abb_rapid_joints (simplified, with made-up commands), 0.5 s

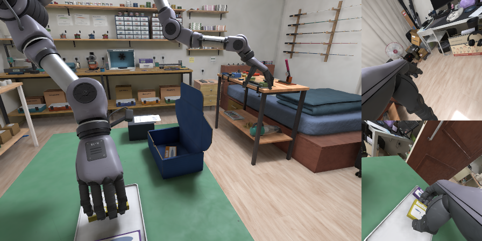R joints -27 29 73 -17 -29 83, 241 -565 51, 0 1 -100, 63 -78 0, 43, tips 15 18 124, 23 75 125, 5 75 125, -13 75 122, -33 70 109. L joints 21 -12 64 -15 -48 7, 600 165 163, 0 0 -100, -100 0 0, 96, tips 15 12 123, 26 -105 124, 5 -106 125, -16 -106 122, -40 -102 103. Torso joints 720. Base. Camera 447 -854 358, -20 91 -36, 98 22 0
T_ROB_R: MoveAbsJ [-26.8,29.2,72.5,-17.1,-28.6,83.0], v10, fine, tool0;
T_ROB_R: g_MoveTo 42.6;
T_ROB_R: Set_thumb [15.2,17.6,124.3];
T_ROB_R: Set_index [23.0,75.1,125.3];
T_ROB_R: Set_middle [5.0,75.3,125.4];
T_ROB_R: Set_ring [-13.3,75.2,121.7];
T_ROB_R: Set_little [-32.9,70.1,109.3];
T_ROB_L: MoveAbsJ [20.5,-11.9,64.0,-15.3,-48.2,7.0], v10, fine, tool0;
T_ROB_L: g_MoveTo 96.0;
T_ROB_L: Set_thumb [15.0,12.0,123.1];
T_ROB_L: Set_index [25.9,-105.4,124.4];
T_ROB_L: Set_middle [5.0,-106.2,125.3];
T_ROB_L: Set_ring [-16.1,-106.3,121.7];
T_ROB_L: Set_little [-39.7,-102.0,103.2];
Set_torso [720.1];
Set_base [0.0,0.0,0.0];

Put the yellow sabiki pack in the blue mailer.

T_ROB_R: MoveAbsJ [-34.0,28.3,90.1,-10.0,-29.7,61.3], v200, fine, tool0;
T_ROB_R: g_MoveTo 27.6;
T_ROB_R: Set_thumb [15.4,29.0,122.6];
T_ROB_R: Set_index [23.1,68.9,124.4];
T_ROB_R: Set_middle [5.0,71.1,124.5];
T_ROB_R: Set_ring [-13.3,73.1,121.6];
T_ROB_R: Set_little [-33.3,69.9,109.3];
Set_base [0.0,0.2,0.0];
